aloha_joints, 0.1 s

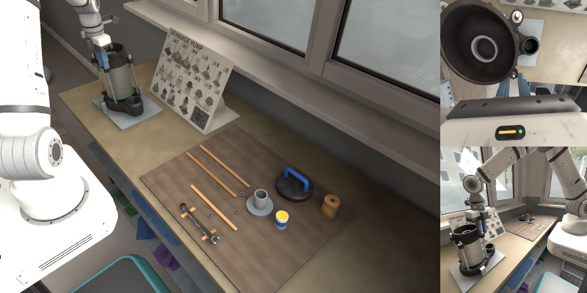R joints -50 33 93 0 53 41, 431 439 237, 1 1 -100, 15 -99 -1, 17. Torso joints 563. Base. Camera 45 -650 809, 49 55 -68, 74 -67 -1
[-0.869, 0.579, 1.619, 0.000, 0.932, 0.715, 0.16, 0.563, 0.000, 0.000, 0.000]

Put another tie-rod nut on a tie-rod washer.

[-0.869, 0.573, 1.614, 0.001, 0.943, 0.714, 0.25, 0.563, 0.000, 0.000, 0.000]
